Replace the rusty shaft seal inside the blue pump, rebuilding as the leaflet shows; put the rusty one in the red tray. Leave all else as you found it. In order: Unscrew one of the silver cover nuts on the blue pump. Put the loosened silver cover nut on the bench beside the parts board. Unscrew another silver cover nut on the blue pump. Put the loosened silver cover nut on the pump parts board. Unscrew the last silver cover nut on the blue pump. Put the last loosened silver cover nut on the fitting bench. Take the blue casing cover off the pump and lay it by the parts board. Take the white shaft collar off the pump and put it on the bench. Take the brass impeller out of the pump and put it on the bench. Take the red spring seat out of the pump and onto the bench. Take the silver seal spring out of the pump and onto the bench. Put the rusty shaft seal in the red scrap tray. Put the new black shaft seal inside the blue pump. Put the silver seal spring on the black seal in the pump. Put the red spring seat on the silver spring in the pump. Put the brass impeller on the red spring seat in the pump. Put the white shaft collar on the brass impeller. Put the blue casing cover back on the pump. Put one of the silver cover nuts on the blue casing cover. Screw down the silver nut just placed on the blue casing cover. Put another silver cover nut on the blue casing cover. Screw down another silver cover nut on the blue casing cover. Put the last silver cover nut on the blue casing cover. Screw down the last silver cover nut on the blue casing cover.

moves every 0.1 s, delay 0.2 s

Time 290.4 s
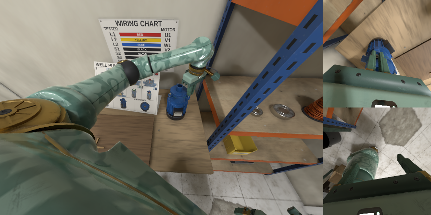C550 R587655227500600500572500431110e584598155 L539598353500600500415500447009e470559339 E536550

L501499501500443500500
L501499501499442500500
L500499501499453500500
L499499501500470500486
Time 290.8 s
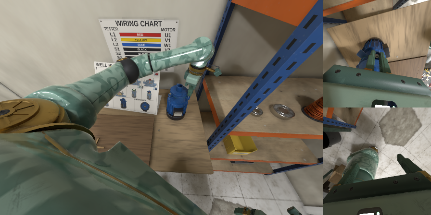C550 R587655227500600500572500431110e584598155 L540598354500600500470500404014e470555340 E536550

L499500500500507500500
L499500498500541500500
L499500497500557500500
L498500497500558500500
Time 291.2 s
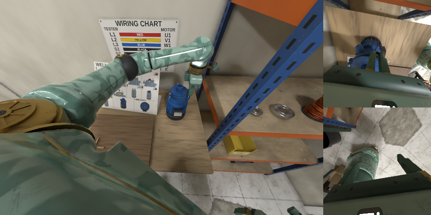C550 R587656227500600500572500431110e584598155 L540598354500600500467500406010e469555340 E536550

L498500498500547500500e501514496
L498500498500529500514
L500500499500493500504
L501499501500459500500
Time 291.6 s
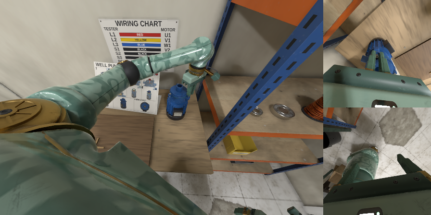C550 R587655227500600500572500431110e584598155 L539599353500600500416500446024e470559339 E536550

L501499502500443500500
L501500502500442500500
L500499502500453500500
L499499501500471500486
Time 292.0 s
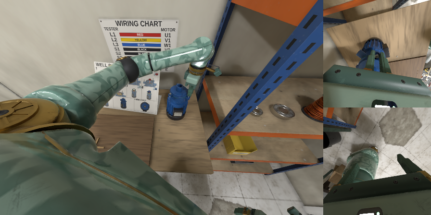C550 R587655227500600500572500431110e584598155 L540599354500600500471500404014e469554341 E536550

L499499499500507500500
L499500498500541500500e501512497
L499500497500557500500
L499499497500558500500
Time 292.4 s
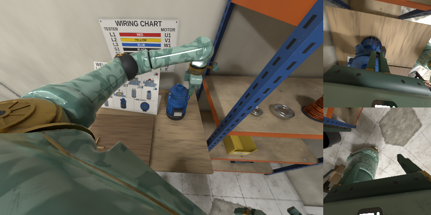C550 R587656227500600500572500431110e584598155 L539599354500600500467500405009e469555340 E536550

L498499498500548500500
L499499498499530500515
L500499499499493500505
L501500500500459500500e499494502
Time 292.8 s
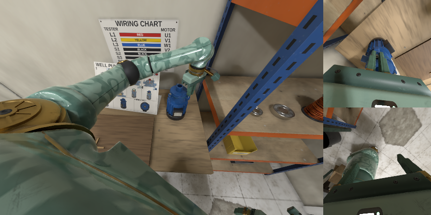C550 R587656227500600500572500431110e584598155 L539599353500600500415500447023e470559339 E536550

L501500502500443500500
L500500502500442500500
L500499502500453500500
L500499501500471500486
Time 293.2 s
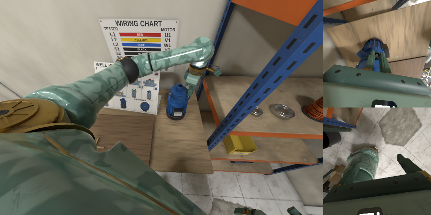C550 R587655227500600500572500431110e584598155 L540599354500600500471500404014e469554340 E536550

L500499499500508500500
L499499498500541500500
L499499497500557500500e502515496
L498499497500558500500
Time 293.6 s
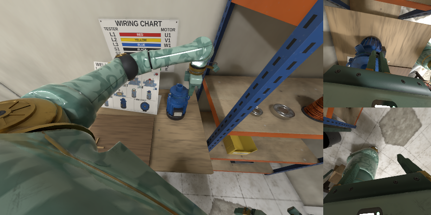C550 R587655227500600500572500431110e584598155 L539599354500600500467500405009e469554340 E536550

L498499498500547499500
L499499498500529500514
L500499499500493500505
L501499501500459500500
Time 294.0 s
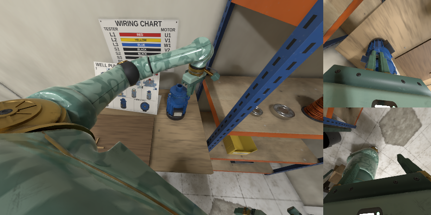C550 R587656227500600500572500431110e584598155 L539599353500600500415500447024e470559339 E536550

L500500502500443500500
L500500502500442500500e499489503
L500499502500453500500
L500499501499471500486
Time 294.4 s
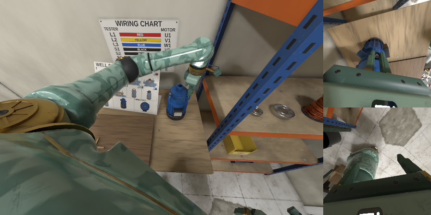C550 R587656227500600500572500431110e584598155 L540599354500600501479501402014e469555341 E536550

L500499499499507500500
L499500498500541500500
L499499497500557500500
L499499497500558500500
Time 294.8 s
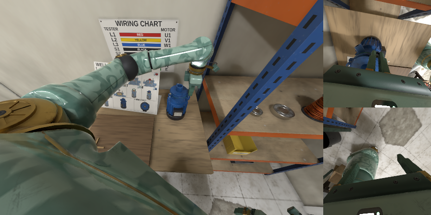C550 R587656227500600500572500431110e584598155 L539599354500600500457500410009e469555340 E536550

L499499498500547499500e501512497
L499499498500533499500
L499499499500518500500
hold
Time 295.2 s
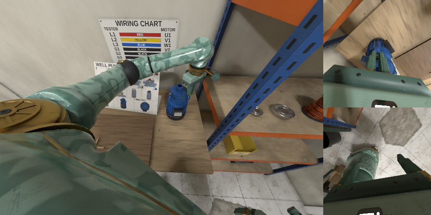C550 R587655227500600500572500431110e584598155 L539599353500600500414500449009e470559339 E536550

hold
L500499499500475500514
L501499500500450500505e499491503
L501500502500441500500
